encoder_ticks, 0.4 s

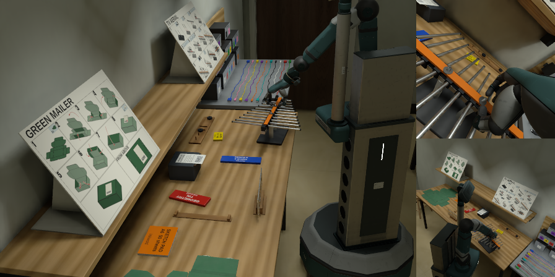R joints -68 -4 142 5 6, 190 375 136, -5 3 -100, 44 90 0, 13, tips 17 27 106, 17 68 108, 7 44 71. Torso joints 518. Base. Camera -1791 971 1025, 88 -12 -45, -16 -98 -7
1272,2008,3661,2101,2112,13,17,27,106,17,68,108,7,44,71,518,0,0,2048

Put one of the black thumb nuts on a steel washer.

1272,1988,3652,2129,2112,15,17,27,106,17,69,108,7,43,74,518,0,0,2048
